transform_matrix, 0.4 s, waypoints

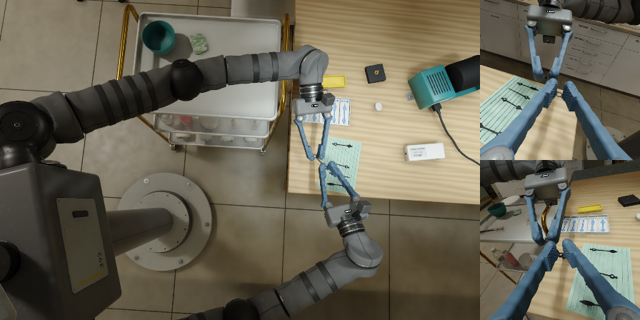R 698 30 106, 1 94 -35, 100 -3 -5, 9. L 676 73 107, -12 -94 -33, -99 12 2, 10. Camera 436 -2 1004, 3 12 -99, 97 -24 0
right matrix: 0.060 0.998 0.009 0.698 0.348 -0.029 0.937 0.030 0.936 -0.053 -0.349 0.106; gripper: 0.009
left matrix: -0.020 -0.992 -0.122 0.676 -0.332 0.122 -0.935 0.073 0.943 0.022 -0.332 0.107; gripper: 0.010

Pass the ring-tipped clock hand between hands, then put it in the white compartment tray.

right matrix: 0.060 0.998 0.010 0.699 0.348 -0.030 0.937 0.030 0.935 -0.053 -0.350 0.105; gripper: 0.008
left gripper: 0.029
